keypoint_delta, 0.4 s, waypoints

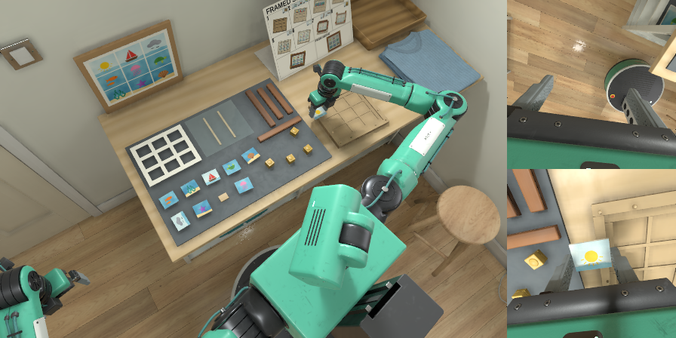R 287 1119 772, -2 100 -2, 86 3 51, 56. L -437 921 74, 0 100 0, 74 0 67, 110. Base. Camera 1188, 3 91 42, 100 -3 0

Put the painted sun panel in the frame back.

R543524541505501504498500498 L500500500 B500500500
